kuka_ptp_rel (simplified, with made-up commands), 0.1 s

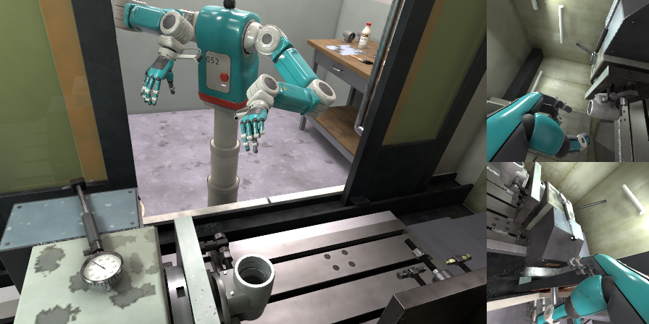R joints 106 15 -92 97 -112 85 -97, 375 23 1240, 0 0 -100, 100 0 0, 63, tips 10 -8 81, 14 69 82, 3 70 83, -8 70 80, -19 69 68. L joints 27 58 -21 116 7 -63 34, 417 285 1207, 51 41 -76, -84 7 -53, 22, tips 10 -9 82, 10 -52 83, 4 -29 49, -6 -26 44, -14 -26 39. Torso joints 567. Camera 952 508 1568, -75 -33 -57, -45 89 7

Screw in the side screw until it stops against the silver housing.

R: PTP_REL {A1 0.01, A2 -0.03, A3 0.00, A4 0.05, A5 -0.01, A6 0.04, A7 0.07}
L: PTP_REL {A1 0.22, A2 -5.13, A3 -1.40, A4 -5.99, A5 -10.34, A6 4.94, A7 2.77}
L: GRIP(20.9)
